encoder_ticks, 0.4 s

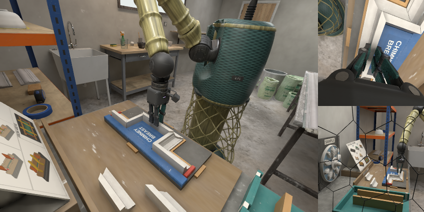R joints 155 40 -1 129 -65 -40 -17, 541 -386 91, 0 -1 -100, 83 -56 1, 14. Torso joints 628. Camera 1048 -313 447, -86 -11 -49, -18 98 8
3815,2499,2038,3517,1305,1598,1850,14,628

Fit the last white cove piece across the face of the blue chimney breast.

3803,2496,2035,3517,1295,1612,1857,0,628
